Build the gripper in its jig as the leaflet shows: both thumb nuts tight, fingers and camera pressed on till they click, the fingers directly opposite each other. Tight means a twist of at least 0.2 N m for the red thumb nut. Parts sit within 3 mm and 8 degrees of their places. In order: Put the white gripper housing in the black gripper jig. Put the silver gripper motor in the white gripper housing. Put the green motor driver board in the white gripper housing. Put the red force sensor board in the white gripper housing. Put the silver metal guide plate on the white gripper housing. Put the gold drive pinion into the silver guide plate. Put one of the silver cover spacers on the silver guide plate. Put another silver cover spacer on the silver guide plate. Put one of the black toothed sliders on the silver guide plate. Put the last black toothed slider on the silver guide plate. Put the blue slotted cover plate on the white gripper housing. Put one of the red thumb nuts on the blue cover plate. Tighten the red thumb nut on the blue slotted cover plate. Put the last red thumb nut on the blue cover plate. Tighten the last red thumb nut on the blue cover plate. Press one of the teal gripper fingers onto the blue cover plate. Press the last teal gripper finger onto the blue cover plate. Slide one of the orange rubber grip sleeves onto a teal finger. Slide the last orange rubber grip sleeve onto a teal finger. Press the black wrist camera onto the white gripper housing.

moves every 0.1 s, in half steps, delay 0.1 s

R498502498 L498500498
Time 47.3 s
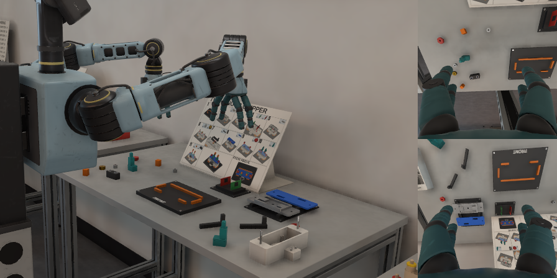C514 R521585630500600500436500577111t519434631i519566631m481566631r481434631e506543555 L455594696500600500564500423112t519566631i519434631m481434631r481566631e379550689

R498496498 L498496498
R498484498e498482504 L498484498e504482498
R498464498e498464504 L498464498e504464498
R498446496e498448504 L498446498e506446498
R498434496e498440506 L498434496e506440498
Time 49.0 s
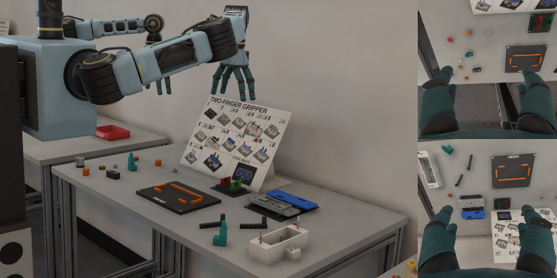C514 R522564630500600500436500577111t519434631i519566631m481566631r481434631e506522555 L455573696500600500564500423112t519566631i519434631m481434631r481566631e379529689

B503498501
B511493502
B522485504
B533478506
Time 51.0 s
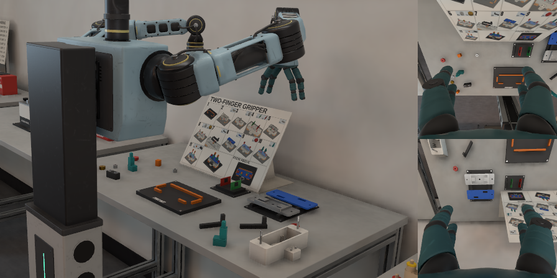C514 R559564641500600500432500574111t519434631i519566631m481566631r481434631e547522566 L490573704500600500568500426112t519566631i519434631m481434631r481566631e414529693

hold
hold
hold
R503512480500486500500t500512500i500488500m500488500r500512500 L480512500500500502500t500488500i500512500m500512500r500488500
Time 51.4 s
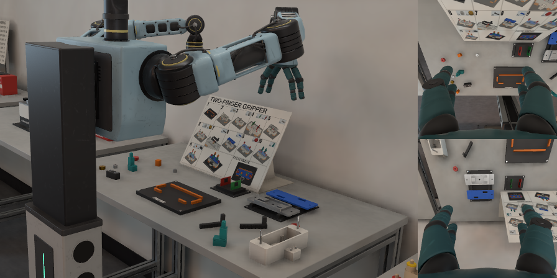C514 R559564641500600500432500574111t519434631i519566631m481566631r481434631e547522566 L490573704500600500568500426112t519566631i519434631m481434631r481566631e414529693

R507526462500468500500 L458524501498500502500
R515546433500442500500t500511500i500489500m500489500r500511500 L421544506496500506500t500489500i500511500m500511500r500489500
R519562411500422500500t500510499i500490499m500490499r500510499 L395560508493500508500t500489499i500510499m500510499r500490499
R522574393500406500500t500503501i500495501m500495501r500505501 L375572513491500509500t500489500i500511500m500511500r500489500
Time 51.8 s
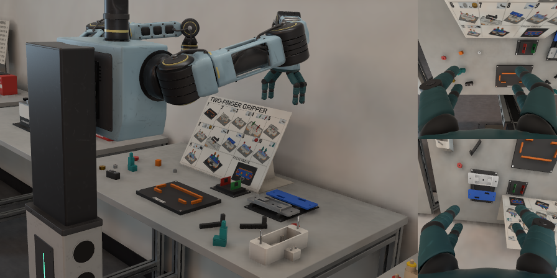C514 R560568635500600500420500560091t519447631i519554632m481554632r481446632e549524561 L483577705499600499568500426092t519554631i519446631m481446631r481554631e410531694

R523580385500398500500t500515500i500477500m500477500r500523500 L365580514491500509500t500489500i500511500m500511500r500489500
R519584383500394500500t500502500i500497500m500497500r500503500 L359582513491500511500t500488500i500512500m500512500r500488500
R515586383498392500500t500515499i500479499m500479499r500521499 L356584515491500511500t500489500i500511500m500511500r500488500
R509586382498392500500t500496499i500507499m500507499r500493499 L355584513489500511500t500495500i500509500m500509500
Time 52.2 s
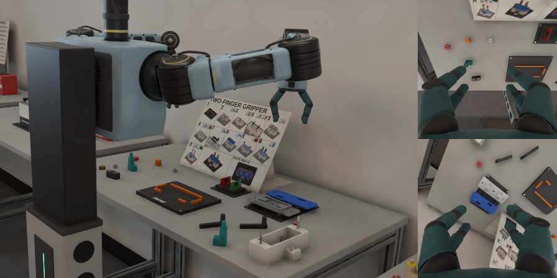C514 R565582616501600501400500503067t519457632i519540632m481540632r481460632e555532539 L459590707493600494568500426061t519537631i519460631m481460631r481540631e388539692

R505586384498392500500 L354584515491498511500t500497500i500505500m500505500r500495500
R500586388498392502500i500511499m500511499 L354584515491500511500t500497500i500503500m500503500r500497500
R494586389498392502500 L356584515491500511500t500491499i500511499m500511499r500489499
R490586391498392500500e473530408 L356584515491500511500t500497499i500505499m500505499r500495499
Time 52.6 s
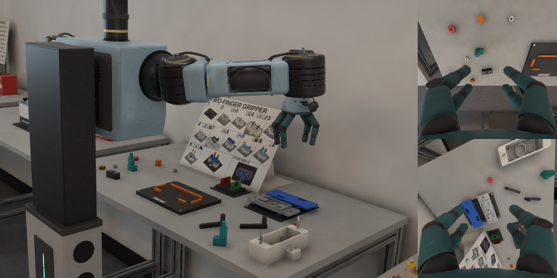C514 R566594601500600501411501454075t519454631i519546631m481546631r481454631e554538527 L440602709489599489568500427053t519534631i519465631m481465631r481535631e376543688

R486586393500392500500e467526409 L356582515491500511500t500502500i500499500m500499500r500501500
R482584396500392500500 L356582515491500511500i500496500m500496500r500504500
R476584398500392500500 L357582513491500511500
R471584402500392500500 L357584513491500511500r500502500
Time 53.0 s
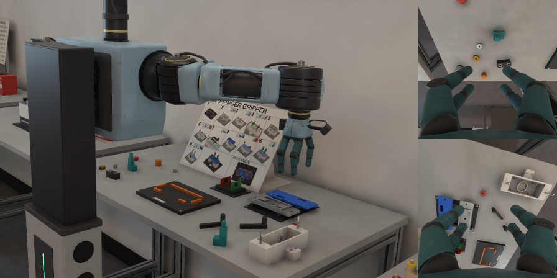C514 R564607585500600501451501413077t519453631i519547631m481547631r481453631e550542511 L418614711484597484568499427050t519534631i519467631m481467631r481533631e364546680

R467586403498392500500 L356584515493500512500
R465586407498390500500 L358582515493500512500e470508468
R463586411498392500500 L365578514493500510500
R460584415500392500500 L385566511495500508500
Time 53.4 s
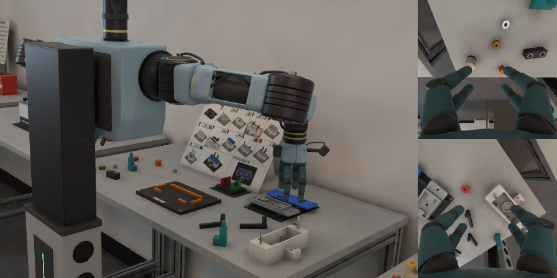C514 R559622568500600500515500401077t519453631i519547631m481547631r481453631e541547497 L393629713478595478568499427052t519534631i519466631m481466631r481534631e357547673

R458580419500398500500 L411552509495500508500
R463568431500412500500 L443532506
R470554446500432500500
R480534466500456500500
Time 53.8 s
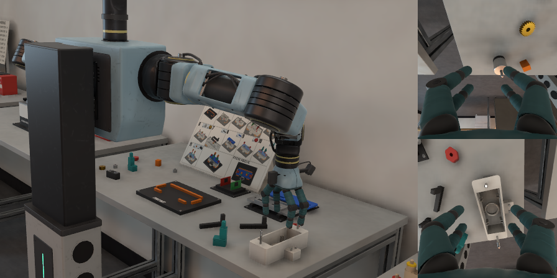C514 R554633557500600500560500420077t519453631i519547631m481547631r481453631e534548490 L381635714475594476568500427052t519534631i519466631m481466631r481534631e356548673

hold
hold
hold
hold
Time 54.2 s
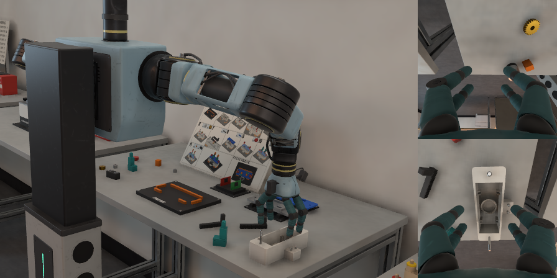C514 R552635555500600500568500427077t519453631i519547631m481547631r481453631e533547488 L381635715475594476568500427052t519534631i519466631m481466631r481534631e356548673

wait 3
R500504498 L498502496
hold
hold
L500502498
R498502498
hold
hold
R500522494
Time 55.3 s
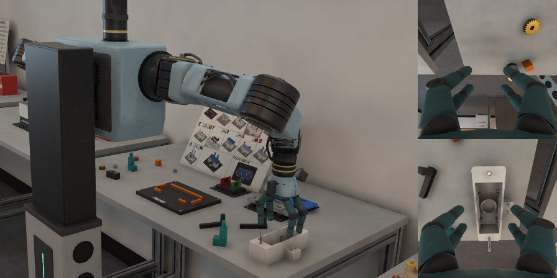C514 R552635555500600500568500426077t519453631i519547631m481547631r481453631e533547489 L381635714475594476568500427052t519534631i519466631m481466631r481534631e356548673

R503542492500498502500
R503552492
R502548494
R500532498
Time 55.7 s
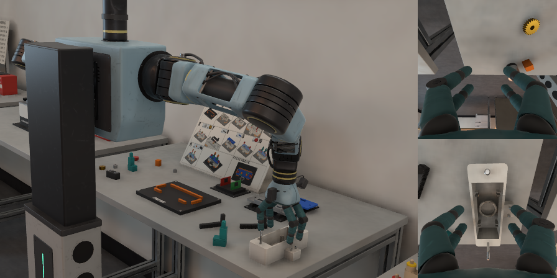C514 R553640554499600500568500427077t519453631i519547631m481547631r481453631e535548490 L381635714475594476568500427052t519534631i519466631m481466631r481534631e356548673

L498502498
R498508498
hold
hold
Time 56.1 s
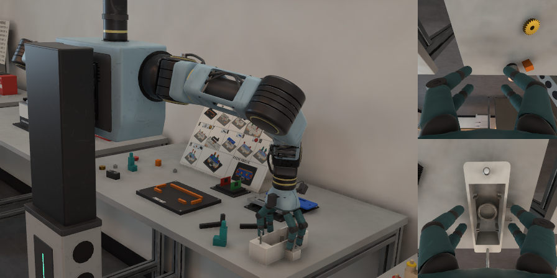C514 R553643554499600500568500427077t519453631i519547631m481547631r481453631e536548491 L381635714475594476568500427052t519534631i519466631m481466631r481534631e356548673

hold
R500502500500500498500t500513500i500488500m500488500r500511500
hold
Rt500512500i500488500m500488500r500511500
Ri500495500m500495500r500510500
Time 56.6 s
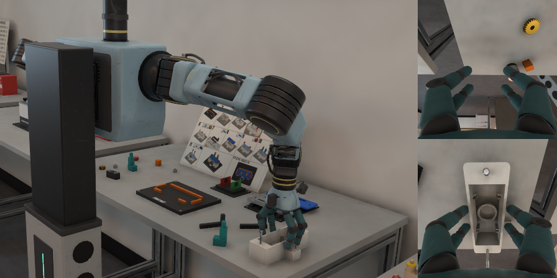C514 R553643554500600500568500427058t519464631i519538631m481538631r481461631e536549491 L381635714475594476568500427052t519534631i519466631m481466631r481534631e356548673

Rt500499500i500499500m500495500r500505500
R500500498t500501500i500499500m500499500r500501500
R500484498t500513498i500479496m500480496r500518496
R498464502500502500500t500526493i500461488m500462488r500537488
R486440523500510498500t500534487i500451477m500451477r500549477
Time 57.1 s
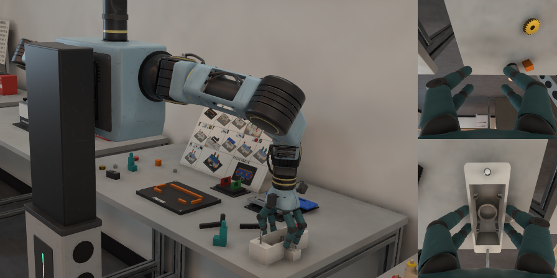C514 R553642554500600500568500427052t519466631i519535631m481535631r481466631e535548491 L381635714475594476568500427052t519534631i519466631m481466631r481534631e356548673

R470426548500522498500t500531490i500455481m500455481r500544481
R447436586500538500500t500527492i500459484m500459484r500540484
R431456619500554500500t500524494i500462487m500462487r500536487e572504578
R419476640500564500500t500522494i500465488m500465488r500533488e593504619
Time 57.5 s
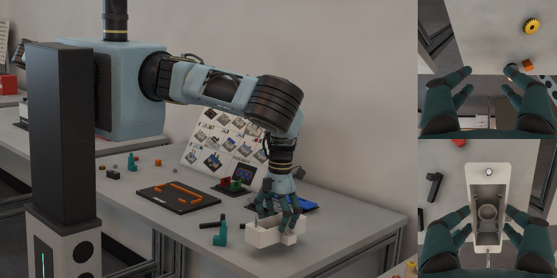C514 R548632562501600500559500419051t519467630i519535631m481534631r481467631e539548495 L381635714475594477568500427052t519534631i519466631m481466631r481534631e356547673

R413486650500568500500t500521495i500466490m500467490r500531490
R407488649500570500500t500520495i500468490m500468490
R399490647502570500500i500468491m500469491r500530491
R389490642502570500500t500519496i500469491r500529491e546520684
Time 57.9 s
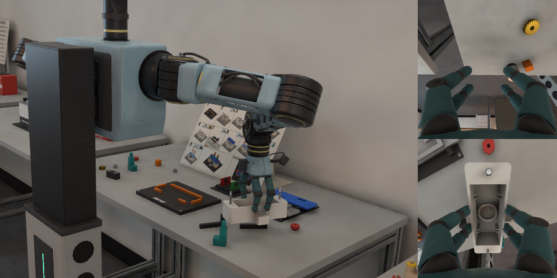C514 R537630582501600499531499405051t519467630i519535631m481535631r481467631e550549512 L381635714475594476568500427052t519534631i519466631m481466631r481534631e356547673

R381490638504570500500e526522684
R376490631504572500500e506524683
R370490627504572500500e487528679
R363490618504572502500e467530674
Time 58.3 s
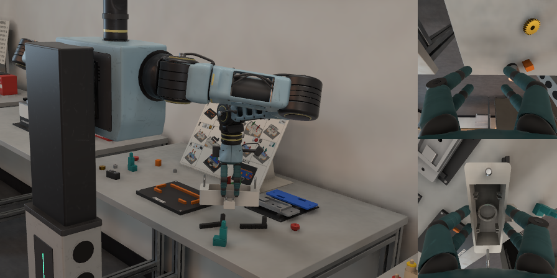C514 R517628606502600499488499401051t519467630i519535631m481534631r481467631e555554548 L381636714475594477568500427052t519534631i519466631m481466631r481534631e356547672

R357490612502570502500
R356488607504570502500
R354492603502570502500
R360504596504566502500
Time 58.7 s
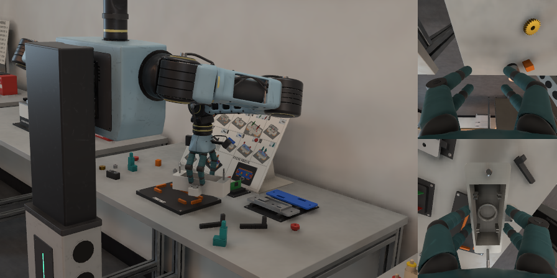C514 R498627622501600499456500410051t519467630i519535631m481534631r481467631e549557568 L381636714475594476568500427052t519534631i519466631m481466631r481534631e356547672

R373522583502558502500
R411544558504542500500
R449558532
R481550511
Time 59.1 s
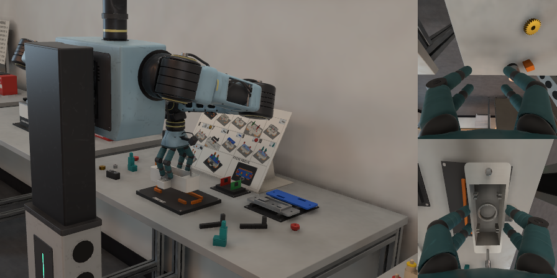C514 R477630636501600499429500430051t519467630i519535631m481534631r481467631e533565587 L381636715475594476568500427052t519534631i519466631m481466631r481534631e356547672

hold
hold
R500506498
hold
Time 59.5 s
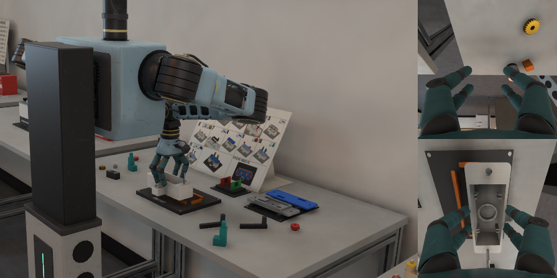C514 R475635637501600500427501432051t519467630i519535631m481534631r481467631e532567587 L381635714475594476568500427052t519534631i519466631m481466631r481534631e356547672

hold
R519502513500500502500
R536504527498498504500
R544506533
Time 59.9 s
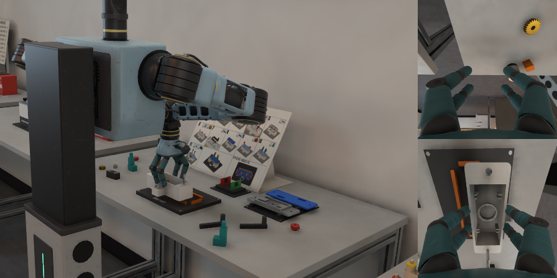C514 R476636638501600500427501432051t519467630i519535631m481534631r481467631e532567587 L381636714475594476568500427052t519534631i519466631m481466631r481534631e356547672

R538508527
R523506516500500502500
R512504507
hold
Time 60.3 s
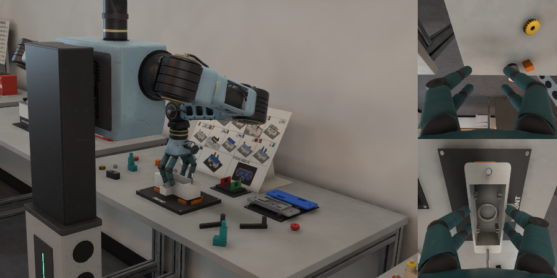C514 R481637642499600499427499431051t519467630i519535631m481534631r481467631e532567587 L381636714475594476568500427052t519534631i519466631m481466631r481534631e356547672

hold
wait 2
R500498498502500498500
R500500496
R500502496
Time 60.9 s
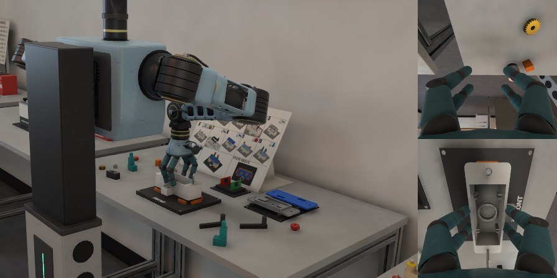C514 R482637643499600499427499431051t519467630i519535631m481534631r481467631e532567587 L381636714475594476568500427052t519534631i519466631m481466631r481534631e356547672

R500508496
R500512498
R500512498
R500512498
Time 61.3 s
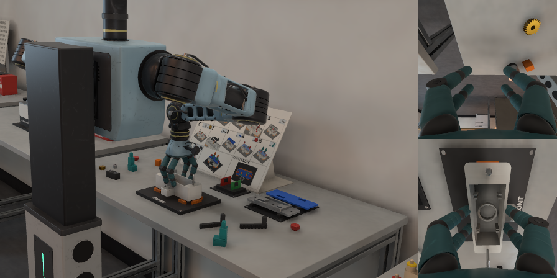C514 R482638643499600500427499431051t519467630i519535631m481534631r481467631e532567587 L381636714475594476568500427052t519534631i519466631m481466631r481534631e356547672

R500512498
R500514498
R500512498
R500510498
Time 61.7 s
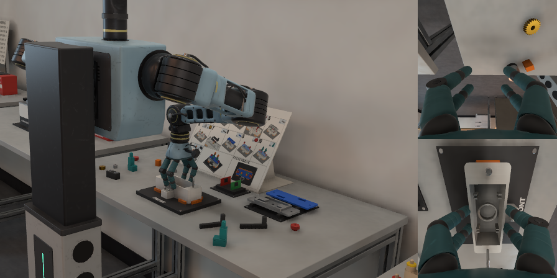C514 R482640643499600500427499431051t519467630i519535631m481534631r481467631e532568587 L381636714475594476568500427052t519534631i519466631m481466631r481534631e356547672

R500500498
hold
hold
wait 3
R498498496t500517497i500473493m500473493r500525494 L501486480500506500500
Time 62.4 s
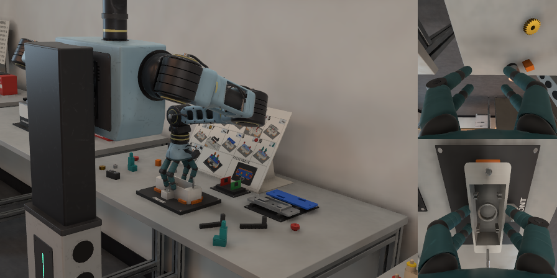C514 R482640643499600500427499431051t519467630i519535631m481534631r481467631e531568587 L381636714475594476568500427052t519534631i519466631m481466631r481534631e356547672

Rt500507499i500488498m500488498r500511498 L501474458500514500500
Rt500499500i500501500m500501500r500499500 L504474420500528500500
R500494496t500497500i500503500m500503500r500497500 L504486392500538500500
R500480496t500496500i500505500m500505500r500496500 L506508392500538500500
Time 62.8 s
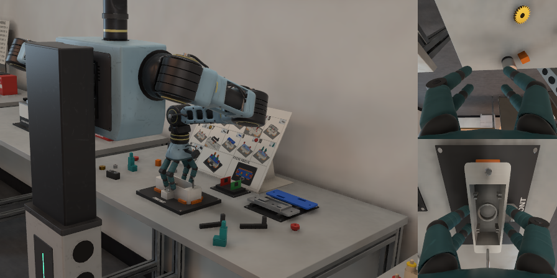C514 R482640643499600500427499431055t519465631i519537631m481537631r481464631e532568587 L382632706472594480559500419052t519534631i519466631m481466631r481534631e351546666

R500460498t500491500i500508500m500508500r500491500 L505524410500532500500
R504438500500496500500i500506500m500506500 L504526442
R514426505500488500500t500495500r500495500 L502518470498510498500
R541440513500462500500i500501500
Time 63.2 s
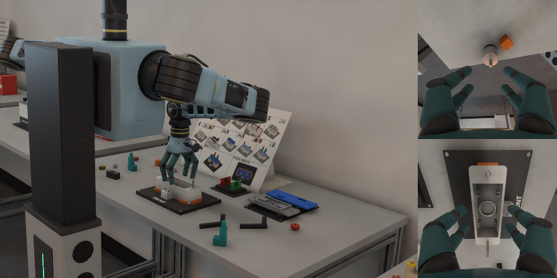C514 R482632643499600500429500430070t519457631i519543631m481543631r481457631e533564587 L382635695469594484547501412052t519534631i519466631m481466631r481534631e348544662

R570468523500434500500 L500504494
R594496531500410498500
R608514534500400498500
R611520538500396498500
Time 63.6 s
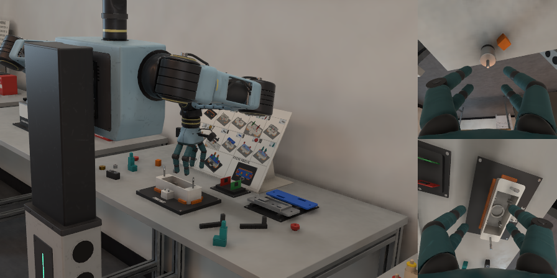C514 R492628647500600500455499411070t519457631i519543631m481543631r481457631e536561586 L382636694470594484547500412052t519534631i519466631m481466631r481534631e348544662

R611524538500394500500
R611524538502394500500
R612526536502394500500
R612526536502396498500
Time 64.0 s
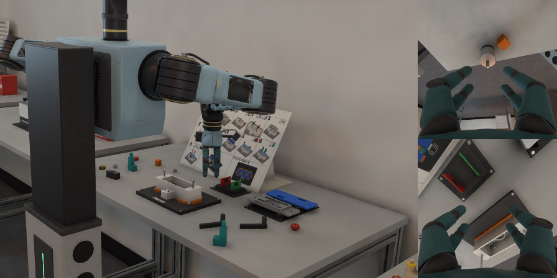C514 R509632654499600499510499401070t519457631i519543631m481543631r481457631e537560585 L382636694470594484547500412052t519534631i519466631m481466631r481534631e348544662

R606524534502400498500
R590522529502414498500
R571516521502432498500
R543512513502458498500
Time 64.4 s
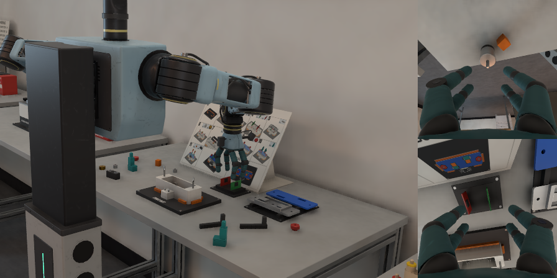C514 R526635660499600499561500421070t519457631i519543631m481543631r481457631e535561587 L383636694470594484547500412052t519534631i519466631m481466631r481534631e348544662

R524506506502478498500
hold
hold
hold
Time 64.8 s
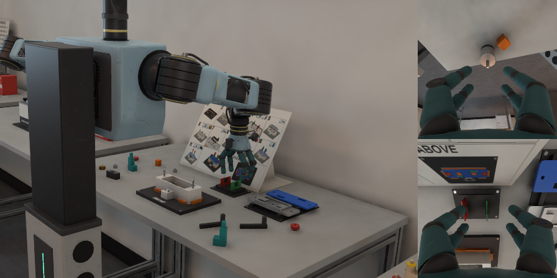C514 R529636661500600500568500427070t519457631i519543631m481543631r481457631e534561587 L382636694470594484547500412052t519534631i519466631m481466631r481534631e348544662

hold
L500520498500500502500e507508509
L502536498
L502546498
L500542498
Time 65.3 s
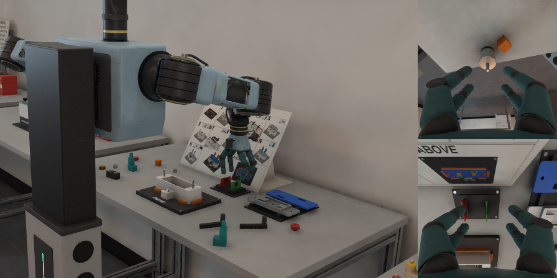C514 R529636661500600500568500427070t519457631i519543631m481543631r481457631e534561587 L382639694469594483547500412052t519534631i519466631m481466631r481534631e349545663

L500528498
hold
hold
hold
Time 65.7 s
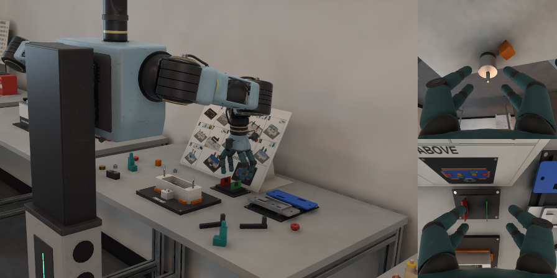C514 R529636661500600500568500427070t519457631i519543631m481543631r481457631e534561587 L383643694469594484547500412052t519534631i519466631m481466631r481534631e351546666

hold
L500502496502500498500t500488500i500512500m500512500r500488500
L500504496
Lt500488500i500512500m500512500r500488500
Lt500496499i500505499m500505499r500495499
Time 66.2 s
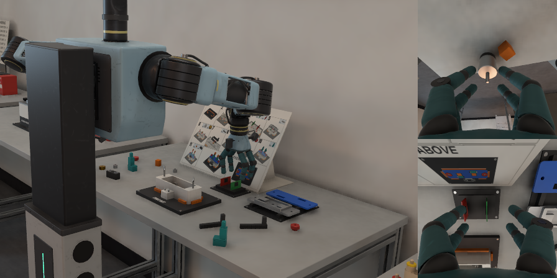C514 R529636661500600500568500427070t519457631i519543631m481543631r481457631e534561587 L383643694470594484547500412033t519524631i519475631m481475631r481525631e351546666

Lt500487495i500520493m500520493r500480493
L498498498t500476490i500535483m500534483r500466483
L498482498t500470485i500543473m500540475r500460475
L502462494t500473487i500541475m500526483r500474483
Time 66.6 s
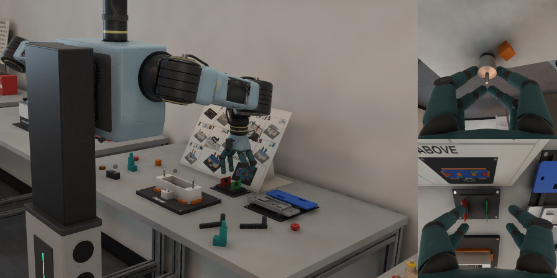C514 R529636661500600500568500427070t519457631i519543631m481543631r481457631e534561587 L383643694470594484547500412025t519520630i519479631m481495625r481505625e350546665

L517436481t500473488i500540477m500521487r500479487
L539422465500498500500t500476490i500537480m500518490r500482490e480496472
L573426437500494500500t500478491i500535482m500516491r500484491e495504488
L601442415500492500500t500479492i500533484m500514492r500486492e513510517
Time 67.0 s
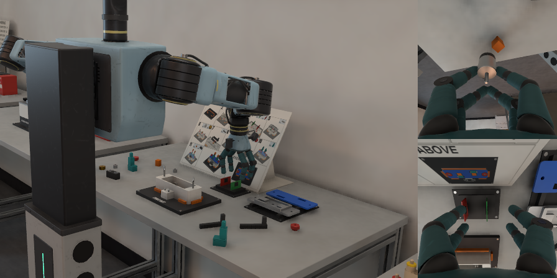C514 R529636661500600500568500427070t519457631i519543631m481543631r481457631e534561587 L386634691470594484547500412025t519520630i519478631m481495625r481505625e348545662

L622460399500490500500t500481493i500531485m500513493r500487493e531512544
L630470391500490500500i500530487m500511494r500489494
L636472392498490500500t500482494i500529488m500510495r500490495
L640474394498490500500t500483494i500528488
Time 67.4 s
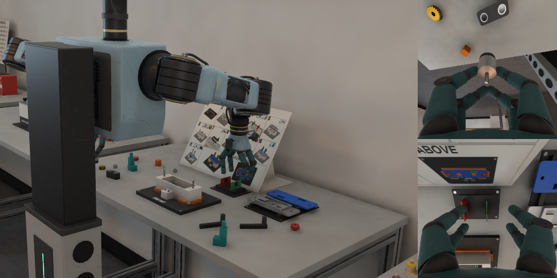C514 R529636661500600500568500427070t519457631i519543631m481543631r481457631e534561587 L404627677471594484551501414025t519520630i519478631m481495626r481506626e351546666

L644478398498488500500m500509496r500491496
L650480403498488500500t500484495i500527489m500508496r500492496
L653482409498486500500t500485496i500526490m500507497r500493497e675506597
L657484414498486498500i500525490m500506497r500494497e687502578
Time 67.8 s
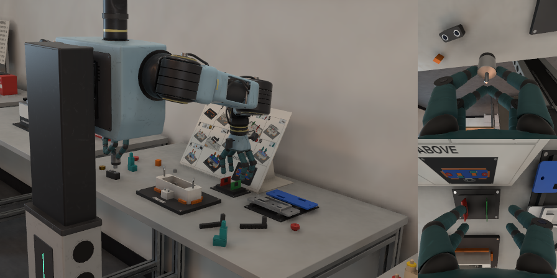C514 R529636661500600500568500427070t519457631i519543631m481543631r481457631e534561587 L427624663471594482556501417026t519520630i519478631m481494626r481506626e368548683

L659486418500486498500t500486495i500524491e692502557
R498500496 L658488420500486498500t500487496i500522492m500504498r500496498e690500534
L660488420498486498500t500488496i500520493m500502499r500498499e688504512
L660492422498486498500t500489497i500519494m500501500r500499500e679504493
